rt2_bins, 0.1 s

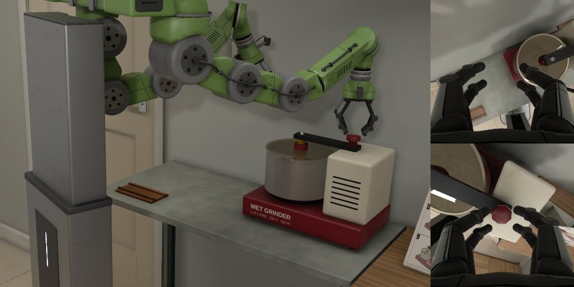R 694 -212 325, 1 0 -100, 69 -72 1, 40, tips 19 -29 146, 18 28 146, -18 28 146, -18 -27 146. L 613 128 400, 42 -5 -91, -13 -99 0, 58, tips 19 37 146, 18 -38 147, -18 -37 147, -18 37 147. Base. Camera -639 -1288 784, 58 76 -30, 80 -60 3

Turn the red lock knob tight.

0 127 128 135 128 125 124 174 128 128 128 128 128 128 128 127 129 128 128 128 128 128 128 128 128 128 137 128 128 128 128 128 128 128 128 128 128 128 128 128 128 128
